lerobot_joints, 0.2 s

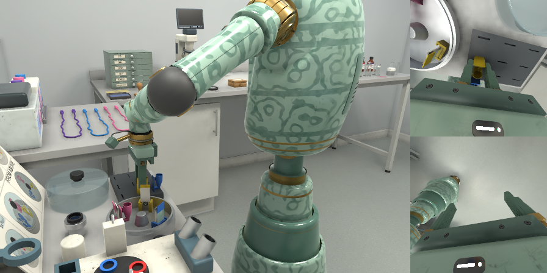R joints 84 12 85 119 52 125 6, 185 -570 290, 0 0 -100, 0 -100 0, 110. L joints 40 62 -68 109 80 -86 122, 366 337 57, 4 5 -100, 76 -65 0, 24. Torso joints 399. Base. Camera -139 1014 483, 38 -86 -33, -91 -41 1
{"right_j1.pos": 84.4, "right_j2.pos": 11.6, "right_j3.pos": 85.5, "right_j4.pos": 118.9, "right_j5.pos": 51.6, "right_j6.pos": 125.1, "right_j7.pos": 6.5, "right_grip.pos": 100, "left_j1.pos": 40.1, "left_j2.pos": 62.4, "left_j3.pos": -68.2, "left_j4.pos": 108.7, "left_j5.pos": 79.8, "left_j6.pos": -86.4, "left_j7.pos": 122.0, "left_grip.pos": 22, "t1.pos": 398.7, "forward.pos": 0.0, "left.pos": 0.0, "turn_left.pos": 0.0}

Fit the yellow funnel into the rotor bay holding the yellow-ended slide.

{"right_j1.pos": 84.4, "right_j2.pos": 11.6, "right_j3.pos": 85.4, "right_j4.pos": 118.9, "right_j5.pos": 51.6, "right_j6.pos": 125.1, "right_j7.pos": 6.5, "right_grip.pos": 100, "left_j1.pos": 39.9, "left_j2.pos": 62.4, "left_j3.pos": -68.3, "left_j4.pos": 108.5, "left_j5.pos": 79.5, "left_j6.pos": -86.0, "left_j7.pos": 121.9, "left_grip.pos": 20, "t1.pos": 398.7, "forward.pos": 0.0, "left.pos": 0.0, "turn_left.pos": 0.0}
